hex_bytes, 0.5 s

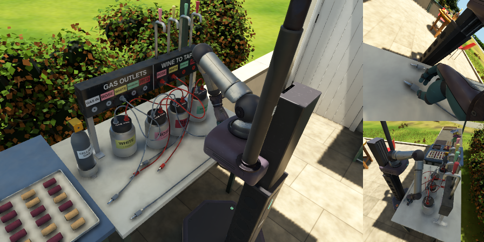R 302 945 1151, 5 100 2, 42 0 -91, 20, tips 15 29 124, 24 64 126, 6 64 126, -10 40 66, -22 39 59. Base. Camera 993, 3 62 78, 100 -5 0

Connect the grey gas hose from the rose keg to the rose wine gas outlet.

7D77F09357F68018ACCC2800800800800800800800800800800800800800800800800800800
